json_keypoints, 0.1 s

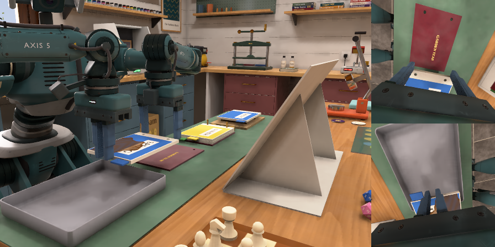R 436 -192 85, -1 -2 -100, -100 2 1, 14. L 440 1 85, 0 3 -100, 100 -2 0, 90. Base. Camera 880 -622 291, -49 84 -23, 86 51 1
{"right": {"points": [436.9, -189.8, 205.0, 452.9, -192.1, 84.9, 419.4, -191.4, 85.1]}, "left": {"points": [440.1, -3.4, 205.0, 494.8, -0.4, 84.9, 385.1, 1.4, 85.1]}, "base": [0.0, 0.0, 0.000]}

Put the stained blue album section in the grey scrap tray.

{"right": {"points": [434.7, -234.5, 203.2, 450.9, -234.2, 83.1, 417.3, -233.7, 83.3]}, "left": {"points": [437.5, -56.9, 203.0, 492.7, -57.2, 83.2, 383.1, -55.3, 82.8]}, "base": [0.0, 0.1, 0.000]}
